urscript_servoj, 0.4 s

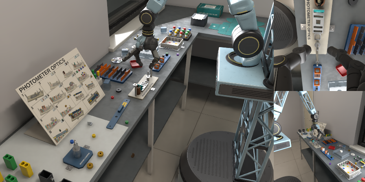R joints -3 20 -3 130 4 28 7, 553 3 138, 4 1 -100, 98 -18 4, 37, tips 0 -31 176, 30 123 159, 0 29 178, -30 125 157. Torso joints 493. Base. Camera 255 1297 888, 22 -79 -58, -97 -25 -1
servoj([-0.0514, 0.3433, -0.0584, 2.2617, 0.0618, 0.4952, 0.1284])
rq_move(192)
set_thumb([0.000, -0.031, 0.176])
set_index([0.030, 0.123, 0.159])
set_middle([0.000, 0.029, 0.178])
set_ring([-0.030, 0.125, 0.157])
set_torso([0.493])
set_base([0.000, 0.000, 0.0000])

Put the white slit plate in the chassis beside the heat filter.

servoj([0.1777, 0.3332, -0.0788, 2.2699, 0.0687, 0.5040, -0.1338])
rq_move(193)
set_index([0.030, 0.125, 0.157])
set_base([0.000, 0.000, -0.0004])
